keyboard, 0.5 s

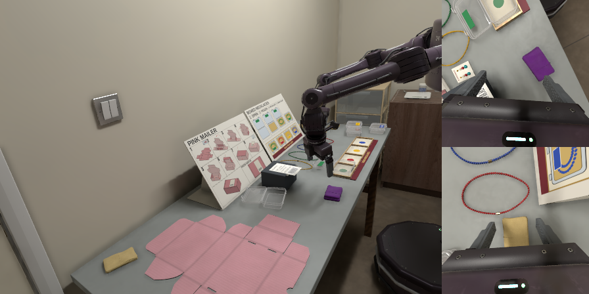R 521 549 1580, -22 94 -26, -77 0 64, 78. L 329 490 958, 19 95 25, 33 18 -93, 110. Base. Camera 605, -4 36 93, 99 11 0

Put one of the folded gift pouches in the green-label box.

R> d4 f40 w2 e1
